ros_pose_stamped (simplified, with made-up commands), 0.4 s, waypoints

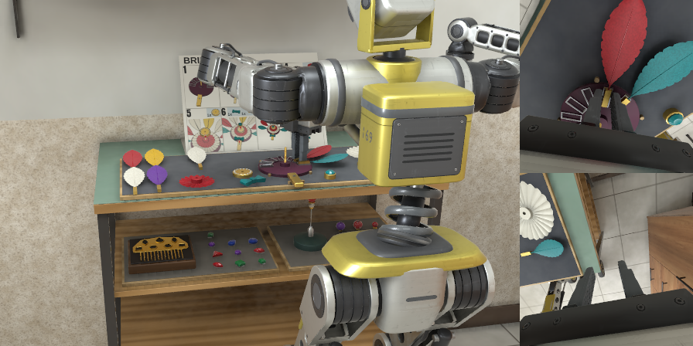R 413 -355 163, 0 0 -100, 0 -100 0, 38. L 487 45 36, 0 0 -100, -88 -48 0, 16. Base. Camera -1064 510 561, 92 -21 -34, -22 -98 1
right_pose: {position: {x: 0.4128, y: -0.3550, z: 0.1632}, orientation: {x: -1.000, y: 0.001, z: 0.000, w: 0.000}}
right_gripper: {position: 0.0381}
left_pose: {position: {x: 0.4867, y: 0.0452, z: 0.0363}, orientation: {x: 0.860, y: -0.510, z: 0.000, w: 0.001}}
left_gripper: {position: 0.0155}
base: {forward: 0.0000, left: 0.0000, turn_left: 0.000}

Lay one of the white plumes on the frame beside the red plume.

left_pose: {position: {x: 0.4866, y: 0.0452, z: 0.0498}, orientation: {x: 0.860, y: -0.510, z: 0.001, w: 0.001}}
left_gripper: {position: 0.0152}
base: {forward: -0.0002, left: 0.0000, turn_left: 0.000}
